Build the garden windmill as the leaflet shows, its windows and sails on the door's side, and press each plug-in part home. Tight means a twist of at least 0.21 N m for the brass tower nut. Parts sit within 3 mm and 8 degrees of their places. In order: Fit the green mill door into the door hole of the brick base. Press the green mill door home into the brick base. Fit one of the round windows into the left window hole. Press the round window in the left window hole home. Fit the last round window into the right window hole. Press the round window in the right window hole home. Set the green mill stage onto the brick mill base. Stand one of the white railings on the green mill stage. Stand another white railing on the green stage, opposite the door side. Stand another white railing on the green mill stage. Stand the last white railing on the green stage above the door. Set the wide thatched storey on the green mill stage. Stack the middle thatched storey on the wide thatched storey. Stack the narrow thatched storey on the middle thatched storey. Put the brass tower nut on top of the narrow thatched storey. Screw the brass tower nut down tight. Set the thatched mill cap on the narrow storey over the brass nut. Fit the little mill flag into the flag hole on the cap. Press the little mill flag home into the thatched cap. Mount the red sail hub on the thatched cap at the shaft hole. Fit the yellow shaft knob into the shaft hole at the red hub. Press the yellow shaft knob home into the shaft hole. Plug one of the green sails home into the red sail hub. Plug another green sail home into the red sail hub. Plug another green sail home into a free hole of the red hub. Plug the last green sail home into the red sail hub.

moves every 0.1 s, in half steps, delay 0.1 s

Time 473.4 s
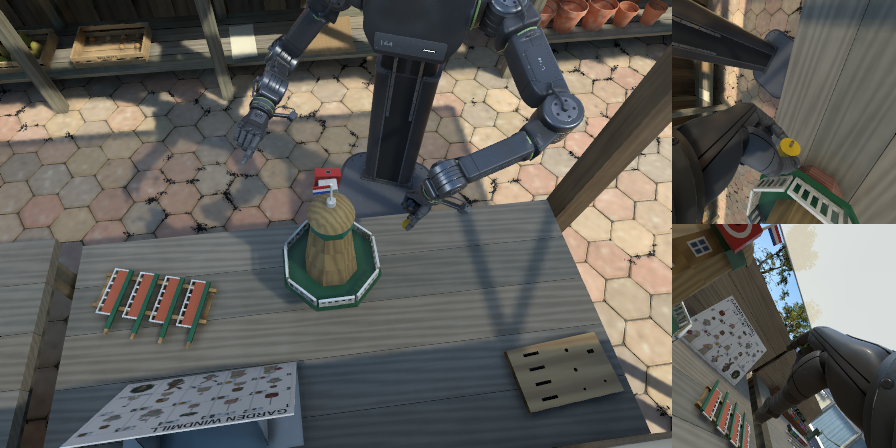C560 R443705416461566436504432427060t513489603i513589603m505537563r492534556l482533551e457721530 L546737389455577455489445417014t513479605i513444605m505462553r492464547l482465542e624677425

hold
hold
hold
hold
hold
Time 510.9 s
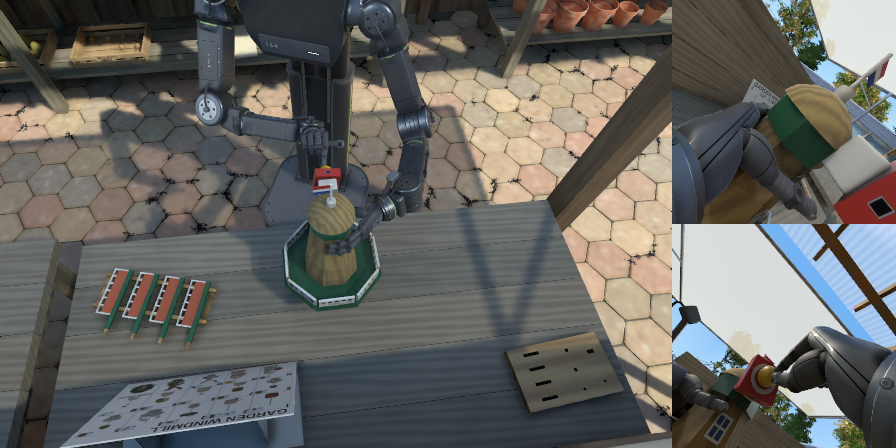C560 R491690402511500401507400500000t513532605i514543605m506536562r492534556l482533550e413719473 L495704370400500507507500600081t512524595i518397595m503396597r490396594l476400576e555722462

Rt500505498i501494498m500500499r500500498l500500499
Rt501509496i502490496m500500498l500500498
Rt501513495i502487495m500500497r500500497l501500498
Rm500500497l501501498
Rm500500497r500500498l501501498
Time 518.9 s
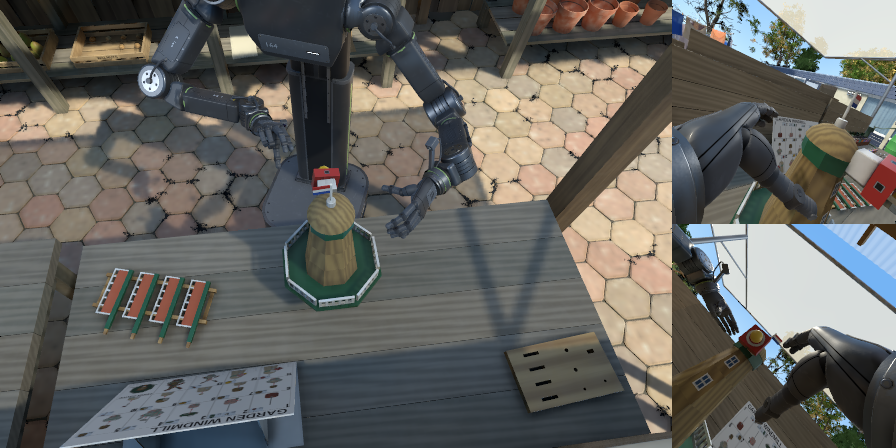C560 R463703415531536412537410477080t513489603i520589604m505589605r491534555l482533550e371706489 L525690373408537489501530595081t513524595i518397596m504396597r489396594l476399575e575711468

R380560512539470533500e414396565 L530434538459486451500
R383564513539470533500 L530434538459486451500
R385568512539470533500 L530438538460486452500
R387572512539470533500 L526446533464488457500
R390578512536470533500 L521456527472490464500
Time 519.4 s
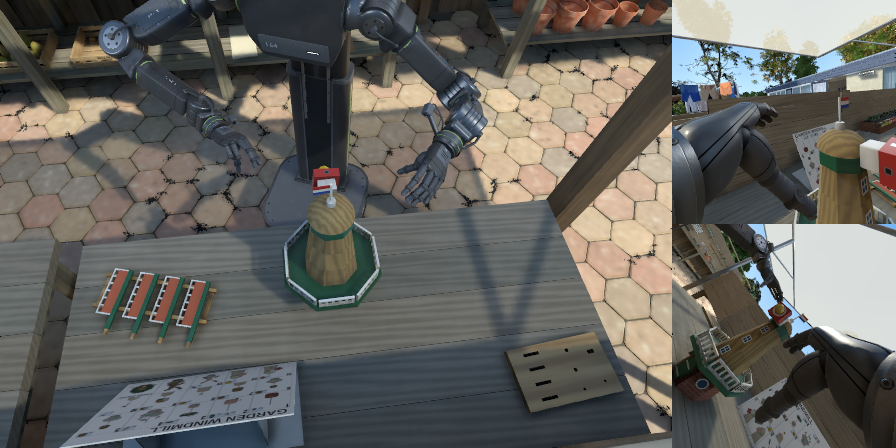C560 R439717418536566434564431466080t513489603i520589604m505589605r491534555l482533550e353686502 L532677379428561465507555583081t513524595i518397596m504396597r489396594l476399575e583704474

R395582511535472531500 L514472517482494476500
R396584510535472531500
R401586509535472531500
R401588509535472531500
R405590511533474530500 L500498503
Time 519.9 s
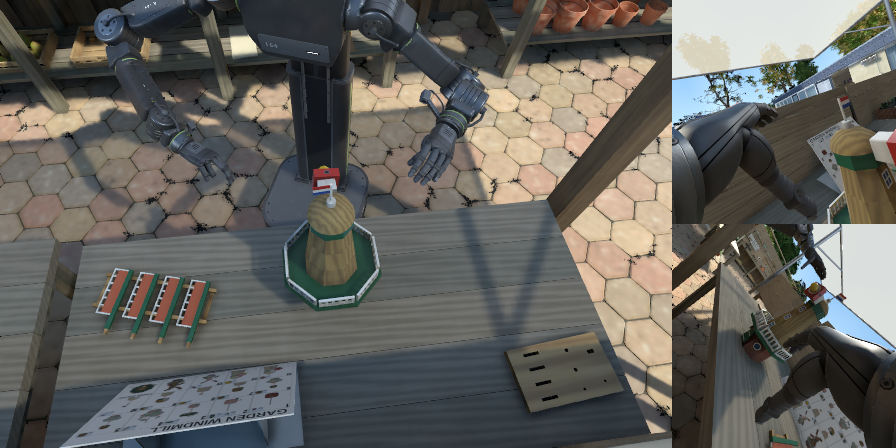C560 R416734421530587460584456467080t513489603i520589604m505589605r491534555l482533550e351683506 L536672382441566454513564575081t513524595i518397596m504396597r489396594l476399575e585702476

R405588511533474530500
R405590511533474530500
R408588509533474530500
R419578507529476528500
R437562506523480523500
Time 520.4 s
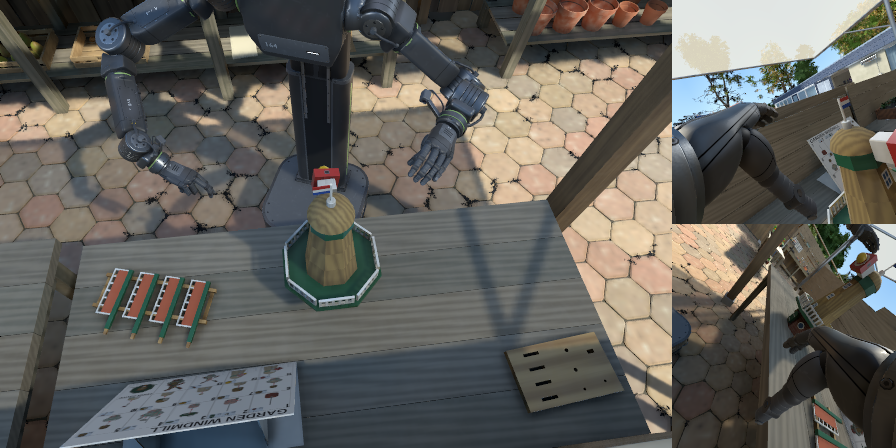C560 R396754424516598487596482477080t513489603i520589604m505589605r491534555l482533550e353685498 L536672382441566454513564575081t513524595i518397596m504396597r489396594l476399575e585702476

R459540506514488515500
hold
hold
hold
R501498502501500502500
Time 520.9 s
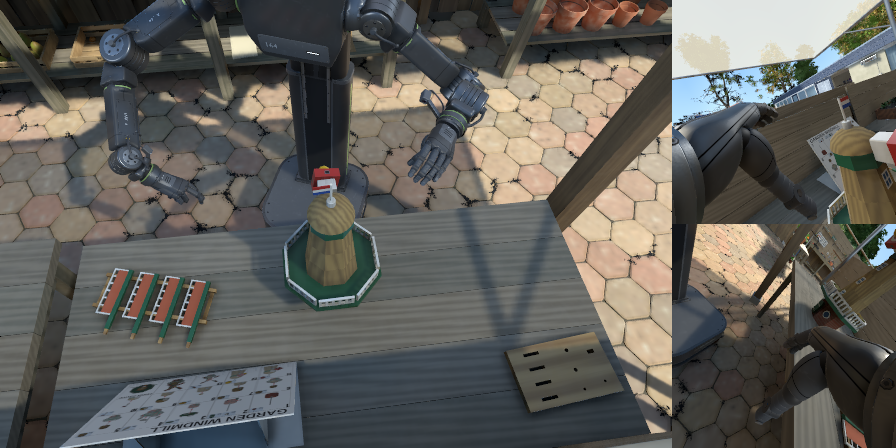C560 R386762425506600499599493484080t513489603i520589604m505589605r491534555l482533550e357687492 L536672382441566454513564575081t513524595i518397596m504396597r489396594l476399575e585702476

hold
hold
hold
hold
B502500500
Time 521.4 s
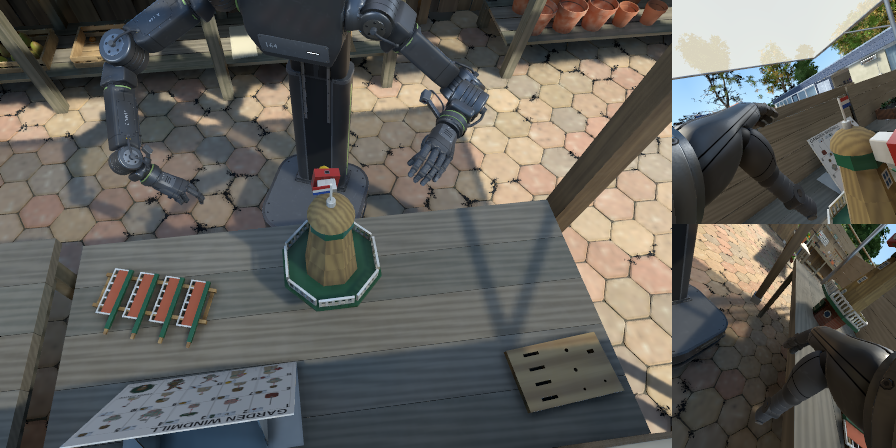C560 R387762425506600499599494484080t513489603i520589604m505589605r491534555l482533550e357687492 L536672382441566454513564575081t513524595i518397596m504396597r489396594l476399575e585702476

B507498500
R500500500 B516496500
B525493500
B534491500
B541489501
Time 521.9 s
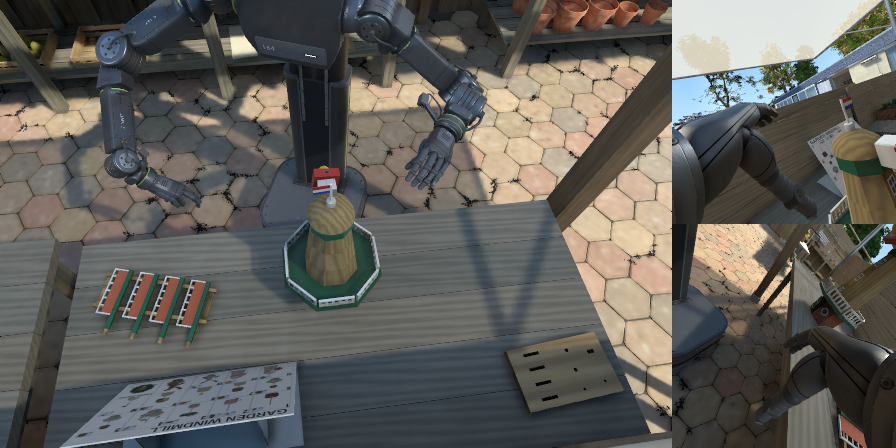C560 R384762420506600499599494484080t513489603i520589604m505589605r491534555l482533550e354687486 L533672378441566454513565575081t513524595i518397596m504396597r489396594l476399575e582702471

B548488501
B552487500
B556485500
B559484501
B560484501
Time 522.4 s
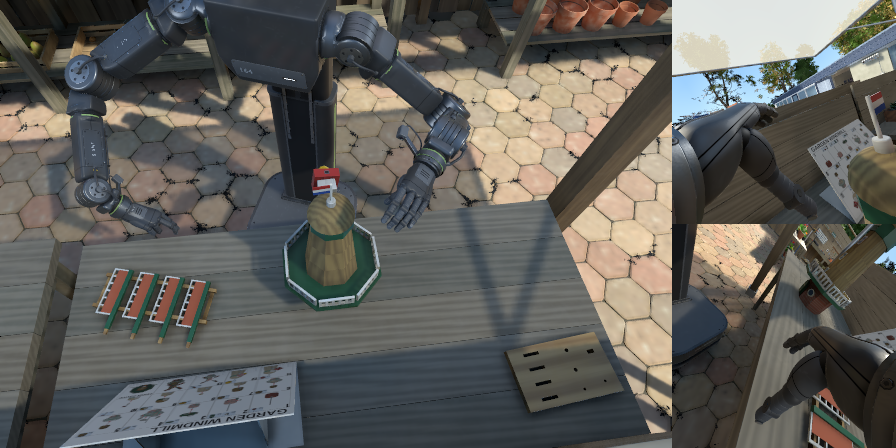C560 R371762396506600499599494484080t513489603i520589604m505589605r491534555l482533550e341687463 L520672354441566454513564575081t513524595i518397596m504396597r489396594l476399575e569702448

B559485500
B557485500
B554486501
B549487501
B543489500
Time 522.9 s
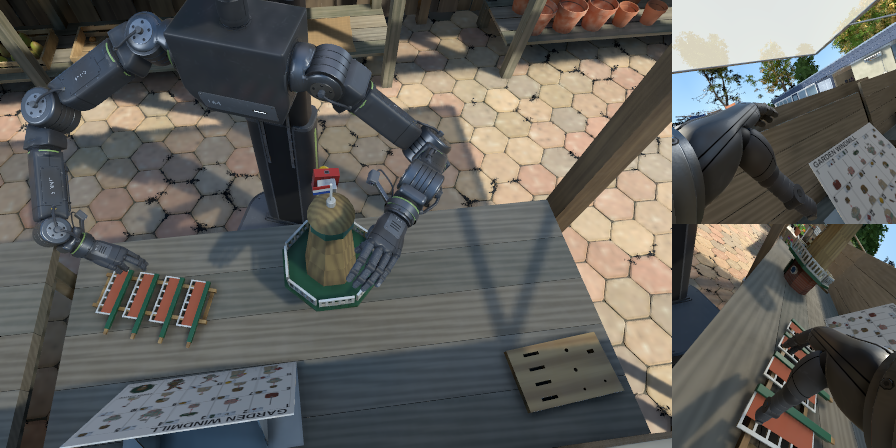C560 R355762368506600499599494485080t513489603i520589604m505589605r491534555l482533550e325687435 L504672326441566454513564576081t513524595i518397596m504396597r489396594l476399575e553702421

B536490500
B529493500
B520495500
B511497500
L504498505
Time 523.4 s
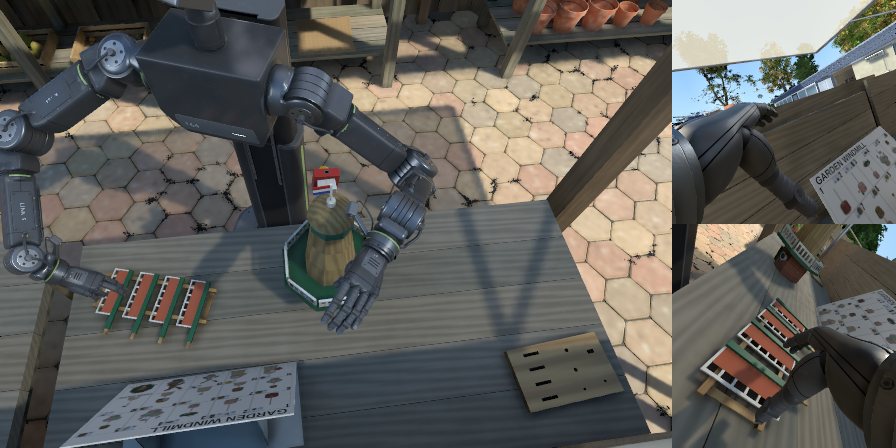C560 R346763352506600499599494485080t513489603i520589604m505589605r491534555l482533550e316687419 L495672310441566454513564576081t513524595i518397596m504396597r489396594l476399575e544703405

hold
hold
hold
hold
hold
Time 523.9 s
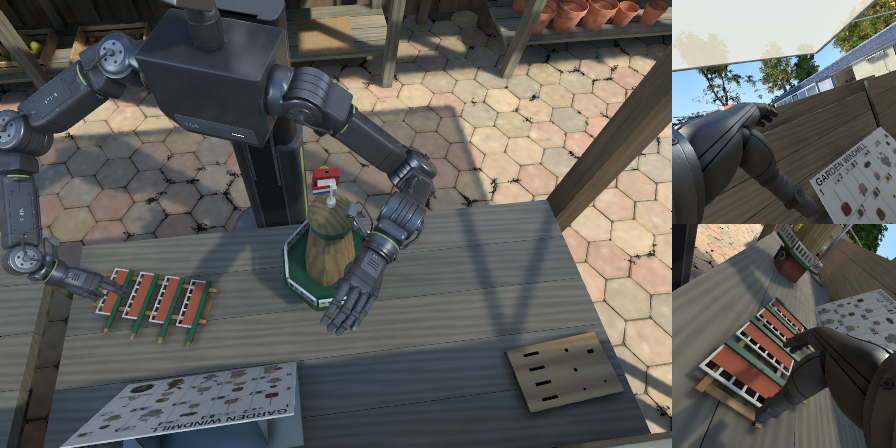C560 R346762352506600499599494485080t513489603i520589604m505589605r491534555l482533550e315687418 L495672310441566454513564575081t513524595i518397596m504396597r489396594l476399575e544702404

hold
hold
hold
hold
hold
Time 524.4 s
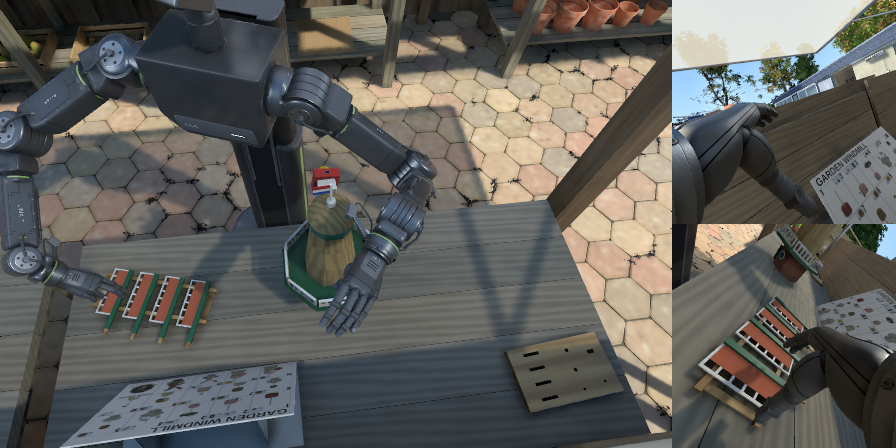C560 R346762352506600499599494485080t513489603i520589604m505589605r491534555l482533550e315687418 L495672310441566454513564575081t513524595i518397596m504396597r489396594l476399575e544702404

R497500502t500509501i500492501m500494500
R494500502m500489500
Rt500508501i500493501m500494501
Rt500504500i500496500m500494500
Rt500505500m500498500
Rt500502500
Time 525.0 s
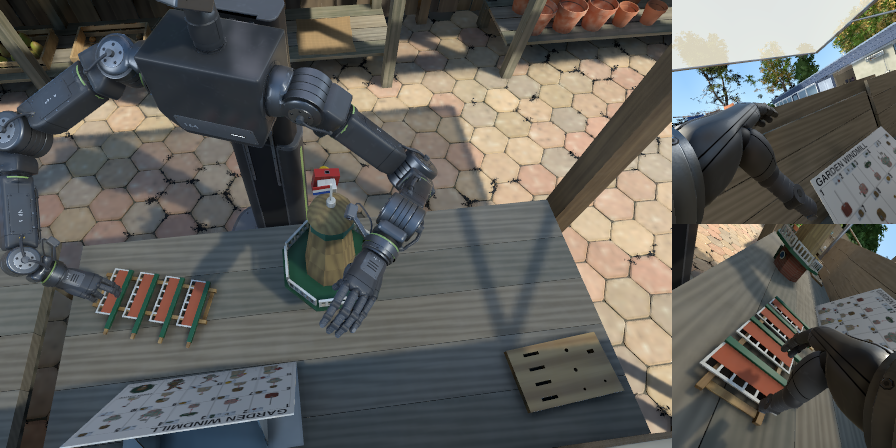C560 R345762352506600499599494485069t513499604i520580605m505581605r491534555l482533550e315687418 L495672310441566454513564575081t513524595i518397596m504396597r489396594l476399575e544702404

Rm500499500
hold
R500508503
R500526503
R501542502
R501548502
R501548502498500501500
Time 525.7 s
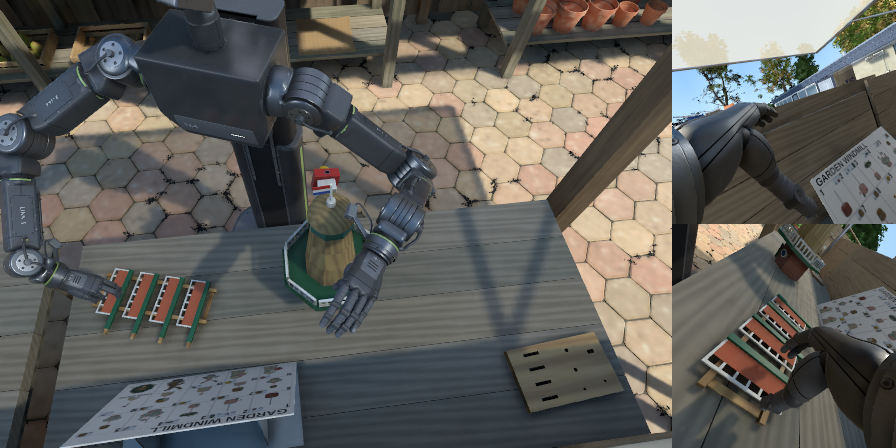C560 R345766352506600499599494485065t513501604i520578605m505578605r491534555l482533550e317689418 L495672310441566454513564576081t513524595i518397596m504396597r489396594l476399575e544702404

R501546502
R501536502
hold
hold
hold
